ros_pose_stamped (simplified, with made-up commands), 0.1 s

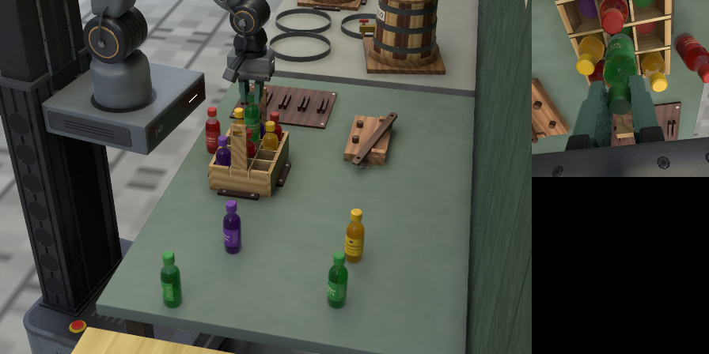R 392 16 193, 0 0 -100, -99 -16 0, 20. Base. Camera 1018 -1358 993, -33 76 -56, 92 39 -1
pose: {position: {x: 0.3925, y: 0.0157, z: 0.1927}, orientation: {x: -0.762, y: 0.647, z: -0.001, w: 0.001}}
gripper: {position: 0.0202}
base: {forward: 0.0000, left: 0.0000, turn_left: 0.000}

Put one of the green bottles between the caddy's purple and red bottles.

pose: {position: {x: 0.3926, y: 0.0158, z: 0.1903}, orientation: {x: -0.762, y: 0.647, z: -0.001, w: 0.001}}
gripper: {position: 0.0154}
